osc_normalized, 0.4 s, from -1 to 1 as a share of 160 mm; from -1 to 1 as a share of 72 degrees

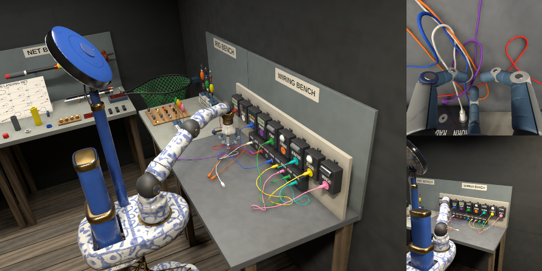R 603 321 868, -2 0 -100, 50 87 -1, 24, tips 0 -20 133, 18 10 133, -17 10 133. Base. Camera -94 -1289 1930, 28 83 -49, 92 -37 -10

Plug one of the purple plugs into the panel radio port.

[-0.001, 0.000, -0.014, 0.000, 0.000, 0.000, 0.74, 0.000, 0.031, 0.000, -0.029, -0.018, 0.001, 0.024, -0.013, -0.001, 0.000, 0.000, 0.000]
